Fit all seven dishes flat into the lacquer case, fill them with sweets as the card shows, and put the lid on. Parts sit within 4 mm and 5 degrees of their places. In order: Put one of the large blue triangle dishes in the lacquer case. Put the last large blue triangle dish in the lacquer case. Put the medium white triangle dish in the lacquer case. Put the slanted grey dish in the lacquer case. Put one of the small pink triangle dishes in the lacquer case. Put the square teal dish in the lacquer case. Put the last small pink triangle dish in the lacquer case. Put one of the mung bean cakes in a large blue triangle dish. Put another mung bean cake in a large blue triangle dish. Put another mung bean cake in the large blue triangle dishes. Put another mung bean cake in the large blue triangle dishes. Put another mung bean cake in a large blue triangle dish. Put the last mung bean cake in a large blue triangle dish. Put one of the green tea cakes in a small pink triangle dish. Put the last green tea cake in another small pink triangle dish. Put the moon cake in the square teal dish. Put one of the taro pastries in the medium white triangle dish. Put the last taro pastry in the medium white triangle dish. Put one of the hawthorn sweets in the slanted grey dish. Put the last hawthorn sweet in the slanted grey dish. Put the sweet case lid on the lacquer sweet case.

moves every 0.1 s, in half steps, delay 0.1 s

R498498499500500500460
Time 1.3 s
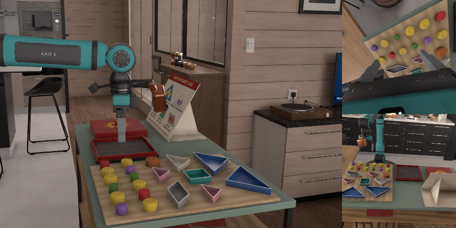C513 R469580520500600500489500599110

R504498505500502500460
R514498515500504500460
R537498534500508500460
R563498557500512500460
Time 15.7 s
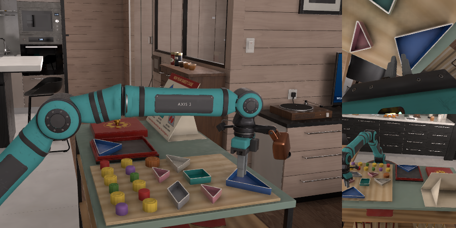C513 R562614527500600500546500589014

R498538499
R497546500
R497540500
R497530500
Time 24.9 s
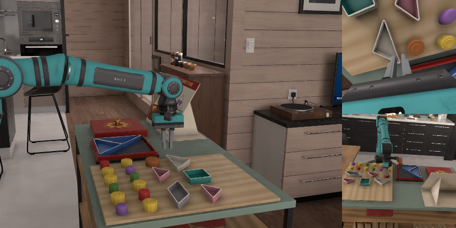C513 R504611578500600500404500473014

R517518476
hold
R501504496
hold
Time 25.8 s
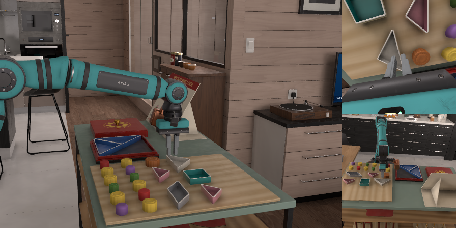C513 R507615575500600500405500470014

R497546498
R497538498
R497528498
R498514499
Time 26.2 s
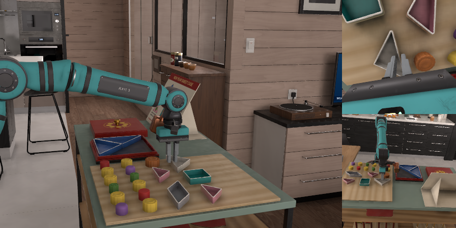C513 R507622575500600500405499470014

hold
hold
R498496499501500498486
hold
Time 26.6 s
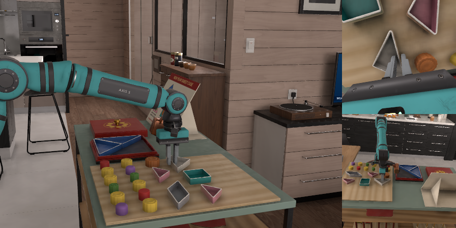C513 R507623575500600500405500470010

hold
hold
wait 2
R500482497
R496464499
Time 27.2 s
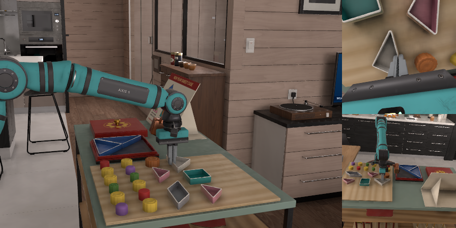C513 R507623575500600500405500470003

R485438511500508500500
R469420530500520500500
R440424560500538500500
R413440591500556500500
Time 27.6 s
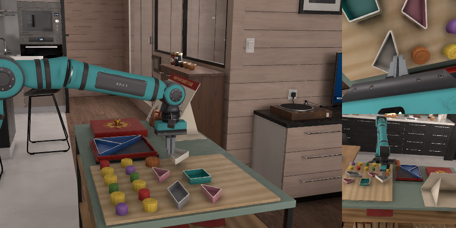C513 R503613579500600500402500479003

R394464611500568500500
R385482620500574500500
R386498615502572501500
R392508610503570500500
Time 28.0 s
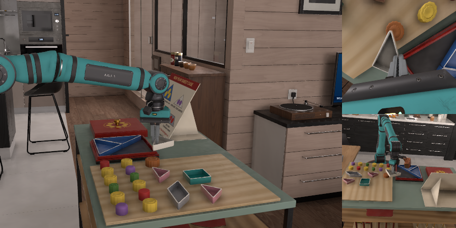C513 R486609598500600499402500517003

R409516590503558500500
R431524569503544500500
R458526541502526501500
R478522521500514500500
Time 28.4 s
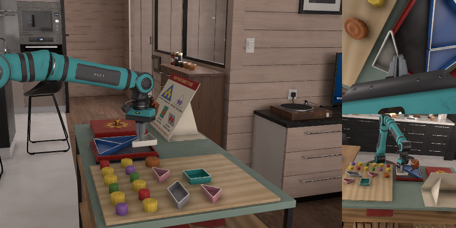C513 R474612611500600500410500544003

hold
hold
hold
hold
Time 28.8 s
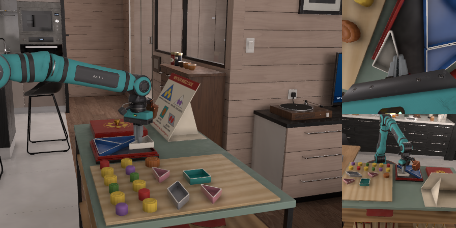C513 R473614612500600500411500546003

R498498499
R500502497
R500506497
R498510496
R498512496
R497512498
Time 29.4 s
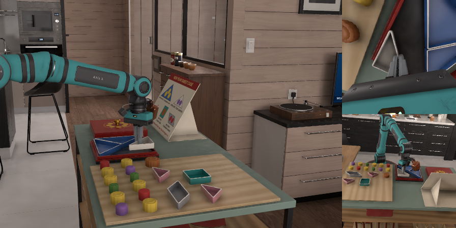C513 R473616612500600500411500546003

R498512499
R498512499
R501512498
R502510497
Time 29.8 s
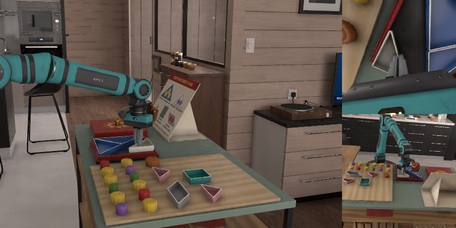C513 R473618612500600500411500546003

R503510495
R505510493
R503510495
R501508496
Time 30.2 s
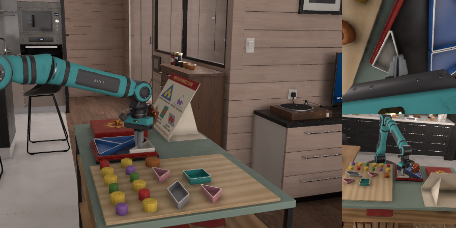C513 R473621611500600500411500546003

hold
hold
hold
R501498498500500500511
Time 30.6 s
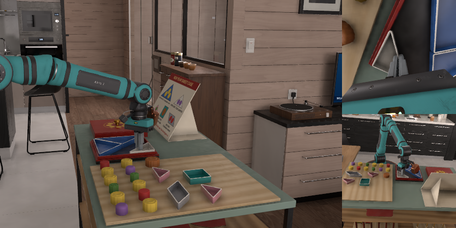C513 R473622611500600500411500546003

hold
hold
hold
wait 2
R497482498
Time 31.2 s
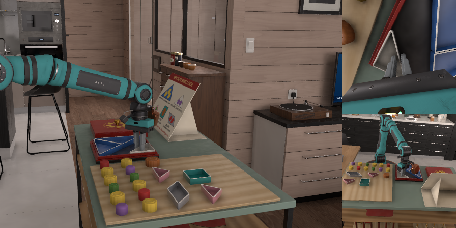C513 R474622611500600500411500546014

R499464494
R506438475500494500500
R515426444500488500500
R528434402502480501500
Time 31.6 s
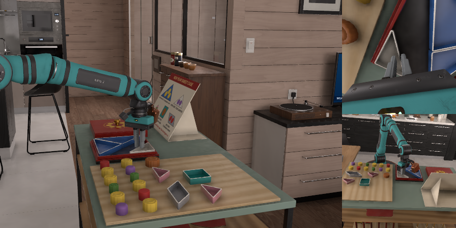C513 R474618610500600500411500546014

R539450369502472501500
R546472346500468500500
R550486337500466500500
R551494332498466499500
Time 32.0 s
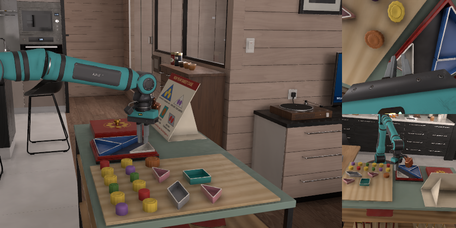C513 R481609589500600500405500531014

R549496331498464499500
R549498331498464499500
R549498331500464500500
R550498329500464500500
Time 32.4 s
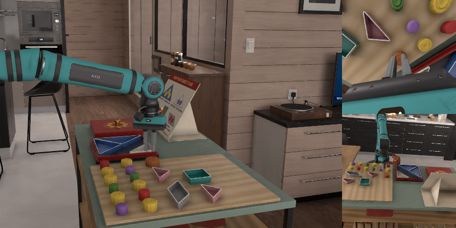C513 R489609563500600500401500512014

R552498331498464499500
R552498331498464499500
R551500332498466499500
R550502337498466499500
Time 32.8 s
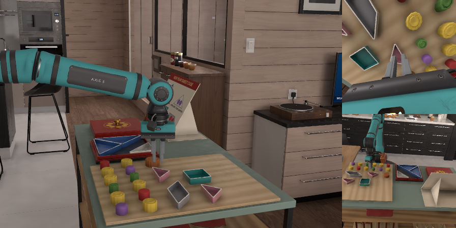C513 R496609540500600501400500494014

R547508344498468499500
R539514369497472500500
R529522398497478500500
R518524437
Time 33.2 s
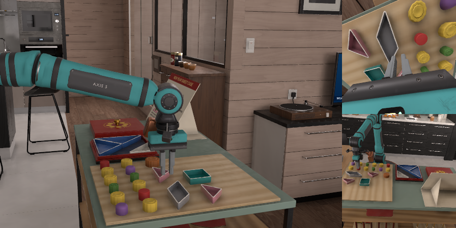C513 R504610512500600501403500474014

R510522465
R503512485498498499500
hold
hold
